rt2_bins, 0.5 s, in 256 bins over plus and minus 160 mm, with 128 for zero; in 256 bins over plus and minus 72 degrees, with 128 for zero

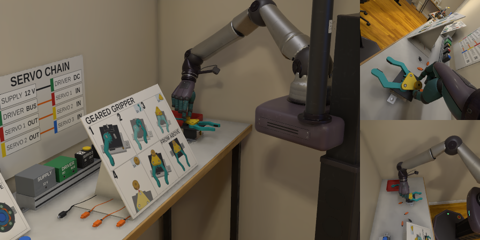R 586 34 84, 0 0 -100, -44 90 0, 19, tips 15 23 125, 15 71 126, 7 44 74, -10 40 66, -22 40 59. Base. Camera -795 1274 650, 72 -63 -30, -66 -75 -1

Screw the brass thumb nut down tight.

0 128 128 128 128 128 128 228 128 133 128 128 122 128 128 128 128 128 128 128 128 128 128 128 128 128
